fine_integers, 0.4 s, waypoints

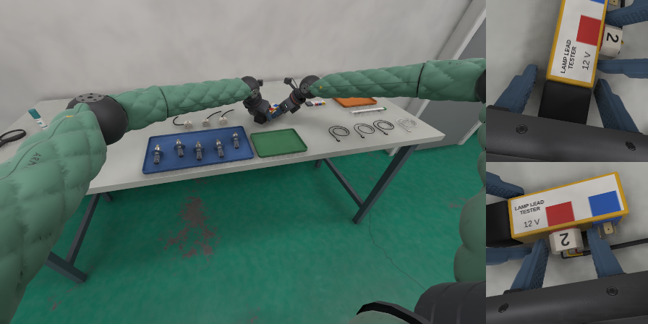R 938 -410 25, 52 38 -77, 60 -80 0, 47. L 939 -339 21, 34 -46 -82, -80 -60 0, 68. Camera 146 -29 502, 71 -19 -68, -26 -97 0
93801,-41046,2544,-26262,-8666,-9570,4663,93862,-33861,2133,24719,-12367,7766,6796

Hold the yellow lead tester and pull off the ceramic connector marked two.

93749,-41037,2589,-26252,-8658,-9571,663,93876,-33860,2172,24724,-12363,7786,2796
